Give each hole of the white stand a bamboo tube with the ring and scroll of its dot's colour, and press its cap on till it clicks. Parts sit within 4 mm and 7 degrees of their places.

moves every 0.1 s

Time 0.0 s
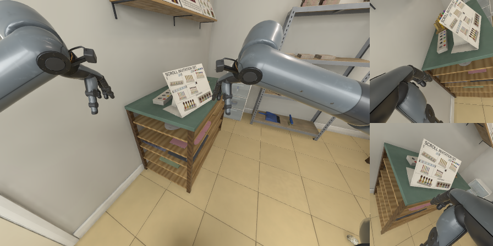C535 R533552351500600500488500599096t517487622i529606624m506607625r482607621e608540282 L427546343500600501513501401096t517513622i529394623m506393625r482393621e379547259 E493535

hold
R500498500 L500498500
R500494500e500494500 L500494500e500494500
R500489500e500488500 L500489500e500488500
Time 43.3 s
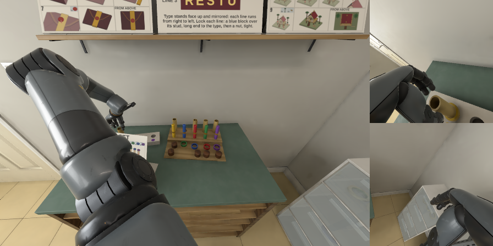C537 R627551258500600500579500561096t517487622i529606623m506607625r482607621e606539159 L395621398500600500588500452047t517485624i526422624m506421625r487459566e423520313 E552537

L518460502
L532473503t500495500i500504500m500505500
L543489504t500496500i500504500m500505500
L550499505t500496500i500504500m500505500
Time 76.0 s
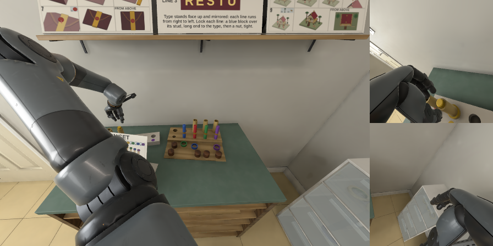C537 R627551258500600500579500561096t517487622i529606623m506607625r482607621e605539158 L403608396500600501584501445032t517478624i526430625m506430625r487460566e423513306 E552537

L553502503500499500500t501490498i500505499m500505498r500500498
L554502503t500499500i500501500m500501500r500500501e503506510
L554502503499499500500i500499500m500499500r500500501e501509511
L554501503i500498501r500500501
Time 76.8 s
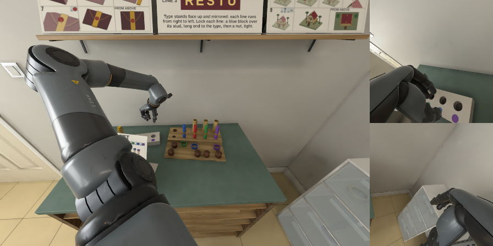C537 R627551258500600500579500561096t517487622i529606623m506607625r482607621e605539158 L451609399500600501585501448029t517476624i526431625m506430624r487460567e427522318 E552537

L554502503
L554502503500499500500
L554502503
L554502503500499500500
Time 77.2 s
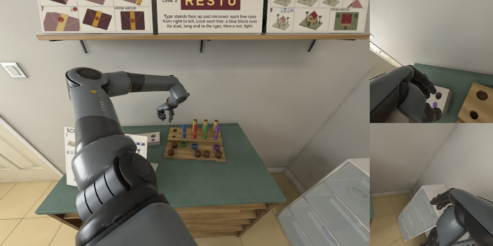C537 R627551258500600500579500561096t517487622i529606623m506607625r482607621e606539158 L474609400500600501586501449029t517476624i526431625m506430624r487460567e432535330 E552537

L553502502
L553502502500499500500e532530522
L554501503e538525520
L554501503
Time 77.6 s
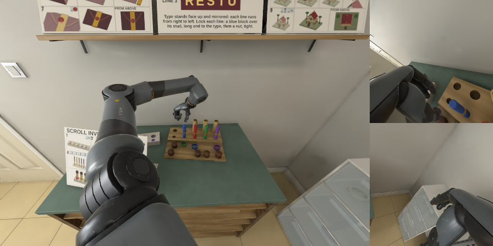C537 R627551258500600500579500561096t517487622i529606623m506607625r482607621e606539158 L498610401499600500587501451029t517476624i526431625m506430624r487460567e446549340 E552537

L551503502500499500500
L544506502
L527512501
L511515500
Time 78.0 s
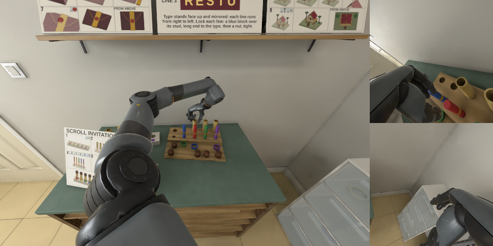C537 R627551258500600500579500561096t517487622i529606623m506607625r482607621e605539158 L516613402499600500588501452029t517476624i526431625m506430624r487460567e462556344 E552537

L502510500
hold
hold
hold
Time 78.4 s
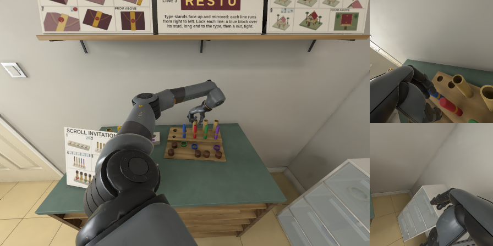C537 R627551258500600500579500561096t517487622i529606623m506607625r482607621e606539158 L517616402499600500587501452029t517476624i526431625m506430624r487460567e463558344 E552537

hold
hold
L499510505
L499519509
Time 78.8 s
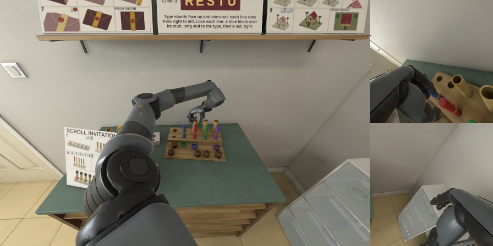C537 R627551258500600500579500561096t517487622i529606623m506607625r482607621e606539159 L517617403499600500587501452029t517476624i526431625m506430624r487460567e464558344 E552537

L499522507
L500519503t500496500i500504500m500502500
L500512501t500494500i499506500m500508500
L500504499i499507499m500510500
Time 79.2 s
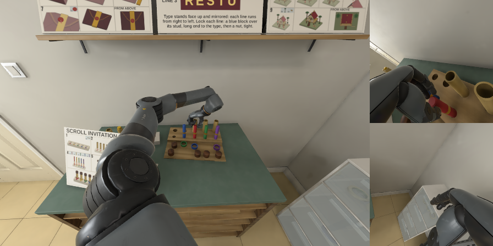C537 R627551258500600500579500561096t517487622i529606623m506607625r482607621e605539158 L517625405499600500587501452023t517473624i525434625m506433624r487460567e466561344 E552537

L500501499t500495500i499507499m500505500
Lt500496500m500504500
Lt501488497i500505499m500504498r500500499
Lt502477491i499510496m500510495r500500497
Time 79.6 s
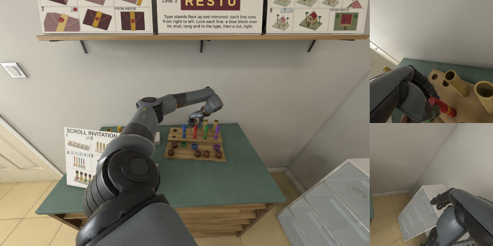C537 R627551258500600500579500561096t517487622i529606623m506607625r482607621e605539158 L517625405499600500587501452015t517470624i525438625m506438625r487460567e466562344 E552537

Lt502479492
Lt502481493i499511496m500510496r500500497
L500497500t502481494i499511497r500500497
L500487500t502480493m500511496r500500497
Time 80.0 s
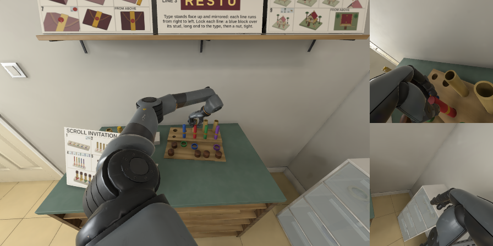C537 R627551258500600500579500561096t517487622i529606623m506607625r482607621e605539158 L517625405499600500587501452013t517468623i525439624m506439624r487459563e466561344 E552537

L500475500r500500497
L500462500t502481494m500510496r500500497
L500452500
L500447499t502483495i499510497m500509497r500499497
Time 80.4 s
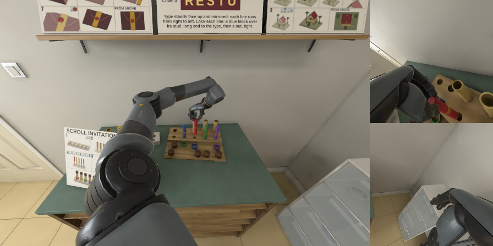C537 R627551258500600500579500561096t517487622i529606623m506607625r482607621e605539158 L517610405500600501587501452013t517469623i525439625m506439624r487459559e464555344 E552537

L497448499i499509497m500508497
L485456499t502482494m500509496
L470468498t502480494i499510497r500499499
L457482497t502479493i499511496m500510495
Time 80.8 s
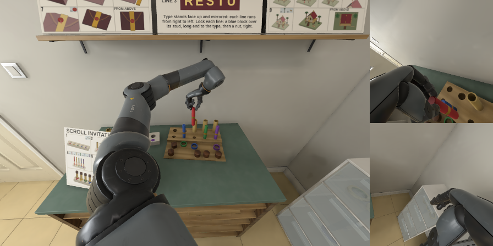C537 R627551258500600500579500561096t517487622i529606623m506607625r482607621e605539158 L510591404499600501587501451013t517469623i525439625m506439625r487458557e457547343 E552537

L449493496t502480493i499510496
L446498496m500509496r500499500
L446498496
L447497496
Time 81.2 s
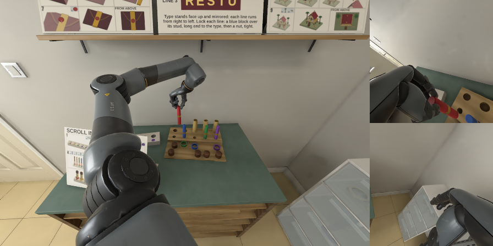C537 R627551258500600500579500561096t517487622i529606623m506607625r482607621e606539158 L487589403500600501587501451013t517469623i525439624m506439624r486457556e439538334 E552537

L447497495
L446498495
L446498496
L446497496t502479493i499511497m500510496
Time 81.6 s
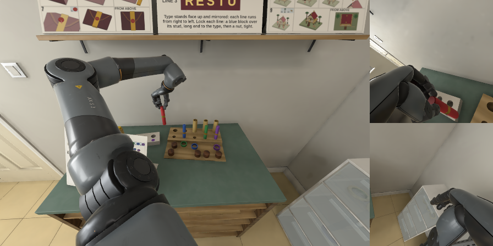C537 R627551258500600500579500561096t517487622i529606623m506607625r482607621e606539158 L464588401499600501587501451013t517469623i525439624m506439624r486457557e428525321 E552537

L446497496
L447498496
L447498496
L446498496t502481493
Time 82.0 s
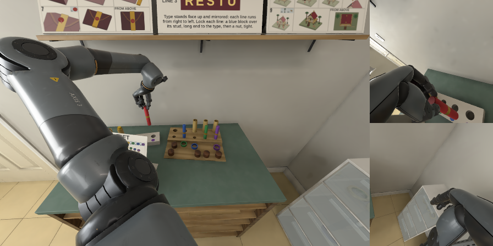C537 R627551258500600500579500561096t517487622i529606623m506607625r482607621e605539158 L440587399499600500587501451013t517469623i525439625m506439625r486457557e423516309 E552537

L446498496t502482494i499510496m500509496e492493480
L446497496t502484495i499509497m500508496
L446497496500499500500t502483495m500509496
L446498496t501488497i499507498m500506498
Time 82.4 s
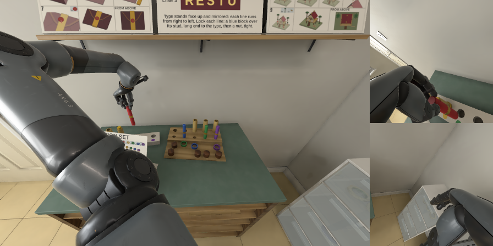C537 R627551258500600500579500561096t517487622i529606623m506607625r482607621e606539158 L416586398499600500588501452013t517469623i525439625m506439624r486457557e420513301 E552537

L447498496m500506497
L447498496
L447498496500500501500
L449500496m500506498e492508496
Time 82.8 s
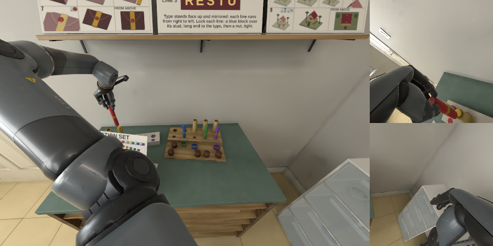C537 R627551258500600500579500561096t517487622i529606623m506607625r482607621e606539158 L392586396499600500588501452014t517470624i525439625m506439624r486457557e418513297 E552537

L455503496t502485495m500507497
L472510497t502487496m500506498
L489514499t502485495m500507497
L498511500t501487496
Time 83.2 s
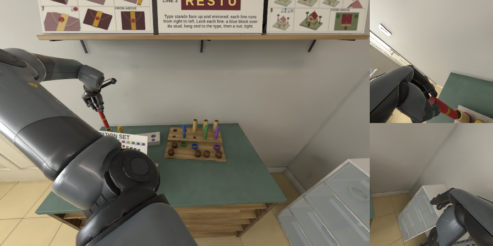C537 R627551258500600500579500561096t517487622i529606623m506607625r482607621e606539158 L379590395499600499588501452014t517469623i525439625m506439624r486457557e416517298 E552537

L500505500t501486496
L500502499i499508497
hold
L500500500
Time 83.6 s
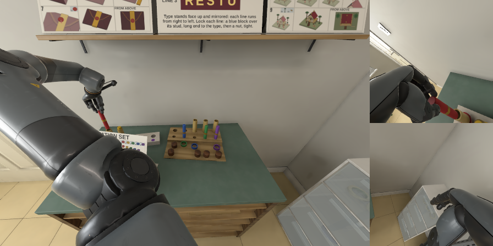C537 R627551258500600500579500561096t517487622i529606623m506607625r482607621e606539158 L379591395498600500588501452014t517469623i525439625m506439624r486457557e416517298 E552537

Lt502485495
hold
Lt502484495
L499502500i499509497m500508497
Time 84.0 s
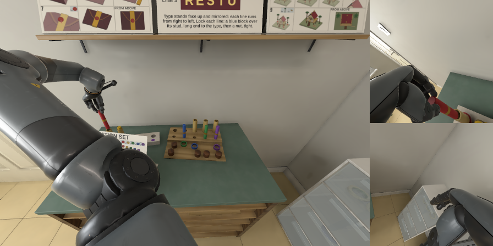C537 R627551258500600500579500561096t517487622i529606623m506607625r482607621e605539158 L379591395498600500588501452013t517469623i525439625m506439624r486457557e416517298 E552537

L499506500501500500500
L499509500t502483495
L499509500501500500500
L500509500
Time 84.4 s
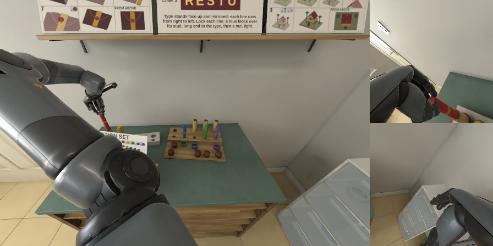C537 R627551258500600500579500561096t517487622i529606623m506607625r482607621e606539158 L378595395498600501588502452013t517469623i525439625m506439624r486457557e416517299 E552537

L500510500
L500508500
Lt501484495
hold
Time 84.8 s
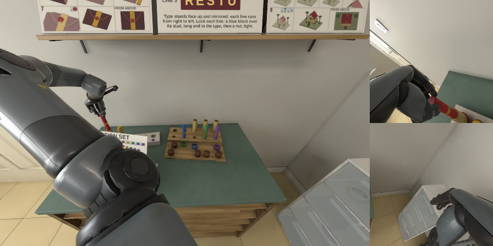C537 R627551258500600500579500561096t517487622i529606623m506607625r482607621e606539158 L379598395498600501588502452013t517469623i525439625m506439624r486457557e416518300 E552537

hold
L500510499
L500522499
L500530500
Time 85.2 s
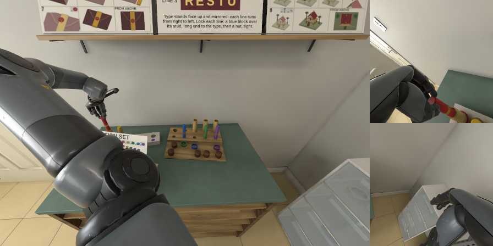C537 R627551258500600500579500561096t517487622i529606623m506607625r482607621e605539159 L379602395498600501588502452013t517469623i525439625m506439624r486457557e416519302 E552537

L499534501
L500535500
L500533499t501489497i500506498m500506498
L500526499t500496499i500502499m500502499
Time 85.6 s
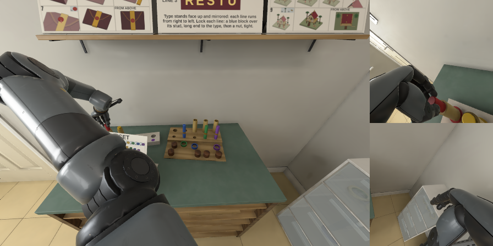C537 R627551258500600500579500561096t517487622i529606623m506607625r482607621e606539158 L379618395499600501588502452014t517469623i525439625m506439625r486457557e417523308 E552537

L500518500t500501500i500499500m500499500
L500509500t500501500i500499500m500499500e499505503
L500503500t500501500i500498500m500498500
Lt500502500i500498500m500498500
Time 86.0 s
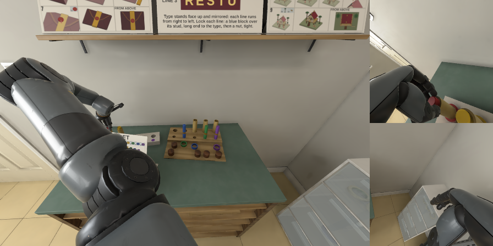C537 R627551258500600500579500561096t517487622i529606623m506607625r482607621e606539158 L379623395499600501588502452018t516471624i525437625m506437625r486457557e417525310 E552537

Lt500505500i501493500m500493500r500501502
Lr500501505
Lt500503500i500496500m500496500r500501505
Lr500501505
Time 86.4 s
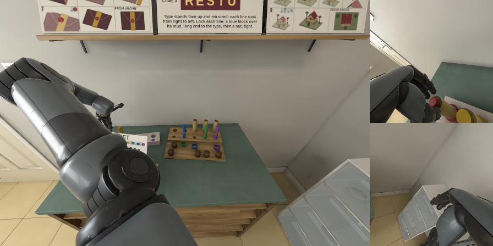C537 R627551258500600500579500561096t517487622i529606623m506607625r482607621e605539158 L379623395498600501588502452028t516476624i526431625m506431625r487458561e417525310 E552537

L500493500r500501505
L500482500r500501504
L509477498t500505500i500495500m500495500r500501503
L525478497t500509500i501491500m500491500
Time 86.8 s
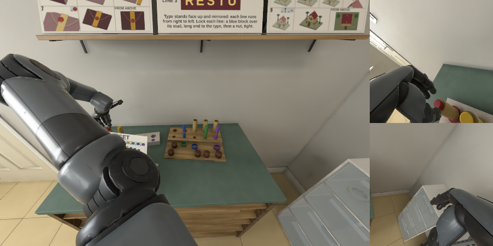C537 R627551258500600500579500561096t517487622i529606623m506607625r482607621e606539158 L380617395498600501588502452030t516477624i526430625m506430625r487459566e417523307 E552537

L539486497
L547499496
L551508496e503497501
L551510496e502501504
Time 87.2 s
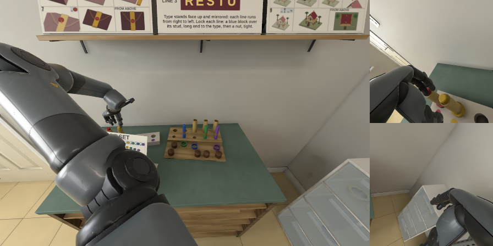C537 R627551258500600500579500561096t517487622i529606623m506607625r482607621e605539159 L399614393498600502588502452046t516484624i526422625m506422625r487460566e418519305 E552537

L551509496
L551510495499500499500
L551510495
L551509496
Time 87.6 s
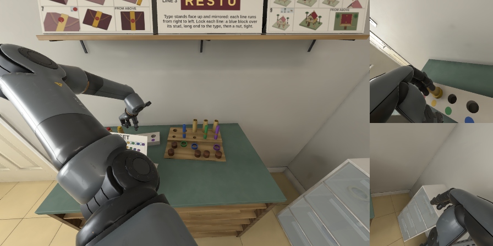C537 R627551258500600500579500561096t517487622i529606623m506607625r482607621e606539159 L422619391499600501588501452046t516485624i526422625m506422625r487460566e420520309 E552537

L551509496
L551510495
L551510495
L551509495
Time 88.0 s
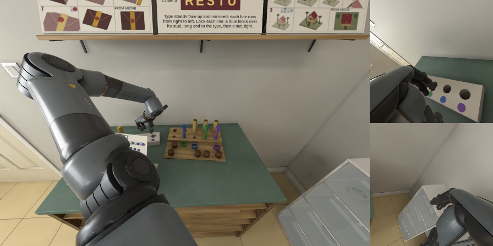C537 R627551258500600500579500561096t517487622i529606623m506607625r482607621e606539158 L444623389499600501588501452046t516485624i526422625m506422625r487460566e423524317 E552537

L551509496
L551510496
L551511495
L551511495
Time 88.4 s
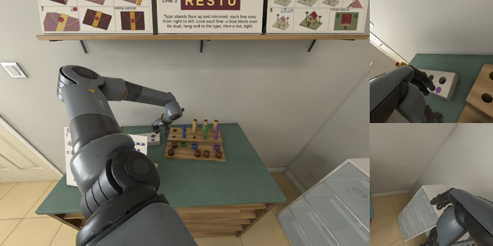C537 R627551258500600500579500561096t517487622i529606623m506607625r482607621e606539158 L467627387499600501588501452046t516485624i526422625m506422625r487460566e430533327 E552537

L544515496
L532522498500500499500
L519525498
L507523499
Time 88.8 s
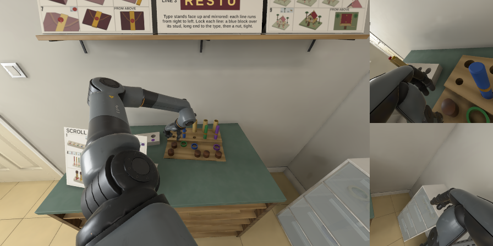C537 R627551258500600500579500561096t517487622i529606623m506607625r482607621e605539158 L482635385500600501588500452046t516485624i526422625m506422625r487460566e438542335 E552537

L501515500
L500506499
hold
hold
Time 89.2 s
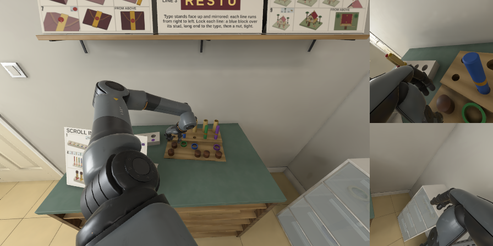C537 R627551258500600500579500561096t517487622i529606623m506607625r482607621e606539158 L483639385500600501588500452046t516485624i526422625m506422625r487460566e439544336 E552537

hold
L499507504e504500502
L499514507
L499518506
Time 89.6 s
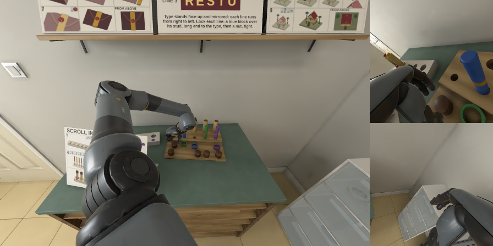C537 R627551258500600500579500561096t517487622i529606623m506607625r482607621e606539158 L483642387500600501588500452046t516485624i526422625m506422625r487460566e441545337 E552537

L499520503
L499517501
L500512500t501496500i500503500m500503500
L500507500t501490500i499508500m500509500
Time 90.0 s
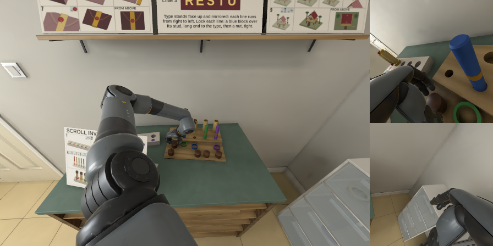C537 R627551258500600500579500561096t517487622i529606623m506607625r482607621e606539158 L482650388500600501588500452045t516484624i526422625m506422625r487460566e443549338 E552537

L500504500t500497500i500502500m500502500
Lt501490498i500504499m500504498r500500499
Lt502478494i499509498m500509496r500500497
Lt503467489i499516496m500516494
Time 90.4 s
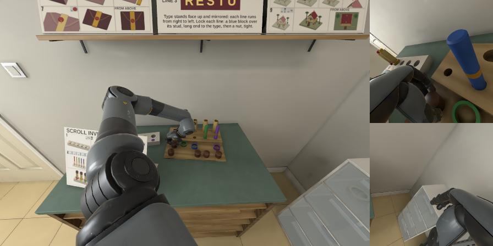C537 R627551258500600500579500561096t517487622i529606623m506607625r482607621e605539158 L482651388500600501588500452033t517476623i526427624m506427624r487460565e443550339 E552537

Li499516496m500516495r500500497
Lt503469489i499517496m500517494r500500497
hold
L499498500t503472491i499515497m500516495r500500497
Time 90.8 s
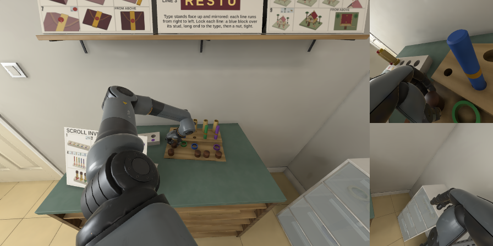C537 R627551258500600500579500561096t517487622i529606623m506607625r482607621e605539158 L482651388500600501588500452031t516475623i526428624m506427624r487460561e443550339 E552537

L496490500t503479494i499511498m500512497r500500497
L491481500499500500500
L477478502498500501500r500499498
L462479503497500502500r500499498
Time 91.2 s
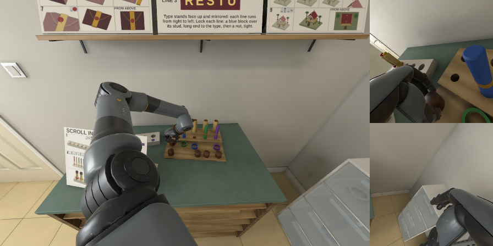C537 R627551258500600500579500561096t517487622i529606623m506607625r482607621e605539158 L477644388500600500588500452031t517476623i526428625m506427624r487460558e439545336 E552537

L454480504497500502500
L453479505497500501500
L453479504497500501500r500498499
L454479504497500502500
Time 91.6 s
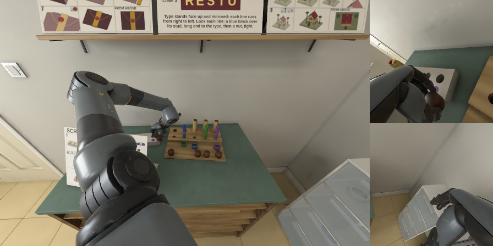C537 R627551258500600500579500561096t517487622i529606623m506607625r482607621e606539158 L457635390497600495588500452031t517476623i526428625m506427624r487458557e430535328 E552537

L454480504497500502500
L453480505497500502500
L453479505497500502500
L453479505497500502500
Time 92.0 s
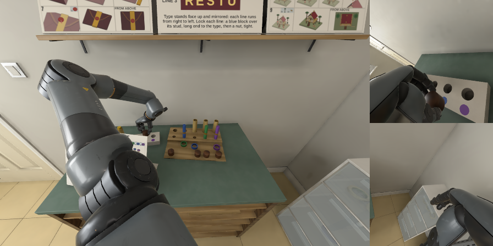C537 R627551258500600500579500561096t517487622i529606623m506607625r482607621e606539158 L436626392494599491588500452031t517476623i526428625m506427624r486457556e425527320 E552537

L453479504497500501500
L453479504497500501500e492492486
L453479504497500502500
L453480505497500502500
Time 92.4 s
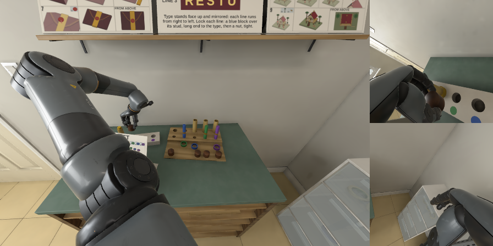C537 R627551258500600500579500561096t517487622i529606623m506607625r482607621e606539158 L415617394492599486588500452031t517476623i526428625m506427624r486457556e422523314 E552537

L453480505497500502500
L453480505497500502500
L454479504497500502500
L454481504498500502500
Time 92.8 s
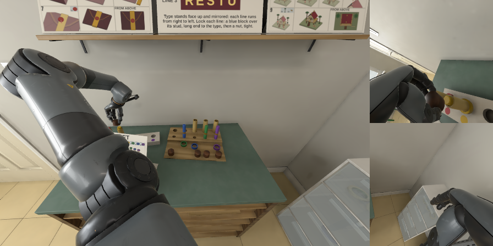C537 R627551258500600500579500561096t517487622i529606623m506607625r482607621e606539158 L394608396489598481588500452031t517476623i526428625m506427624r486457556e421522312 E552537

L460494503498500501500
L469507503498500501500
L482515503t503475493i499513497m500514496
L493517501t503472491i499515496m500515495
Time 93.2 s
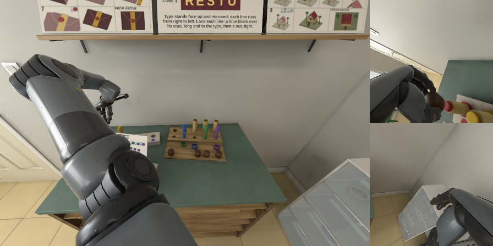C537 R627551258500600500579500561096t517487622i529606623m506607625r482607621e606539158 L380610397488597478588500452031t517476623i526428625m506428624r486457556e422525315 E552537

L499512500t503473491i499514496
L501505499t503475493i499513497m500513496
L501501499t503478494i499511498m500512497
hold
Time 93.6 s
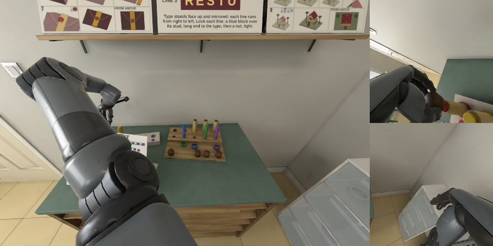C537 R627551258500600500579500561096t517487622i529606623m506607625r482607621e606539158 L380613397488597478588500452031t517476623i526428624m506428624r486457556e422526317 E552537

Lt502479494m500511496
Li499510497m500511496
L500500500
hold
